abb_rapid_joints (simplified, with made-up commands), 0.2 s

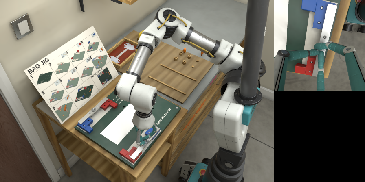R joints 123 -4 -98 101 -71 77 124, 349 200 56, 1 1 -100, -92 40 -1, 4, tips 0 -5 197, 11 -13 196, 2 3 194. Torso joints 195. Base. Camera 56 705 1004, 36 -57 -73, -85 -53 -1
MoveAbsJ [123.5,-3.7,-97.9,100.5,-71.1,77.0,124.1], v10, fine, tool0;
g_MoveTo 4.4;
Set_thumb [0.0,-5.0,196.7];
Set_index [10.8,-13.0,196.2];
Set_middle [2.5,2.9,194.0];
Set_torso [195.3];
Set_base [0.0,0.0,0.0];

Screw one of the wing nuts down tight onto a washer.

MoveAbsJ [122.9,-2.5,-97.3,102.4,-71.2,77.6,119.5], v40, fine, tool0;
g_MoveTo 3.4;
Set_thumb [0.0,2.3,193.4];
Set_index [-9.9,-8.0,190.1];
Set_middle [7.2,-4.1,190.9];
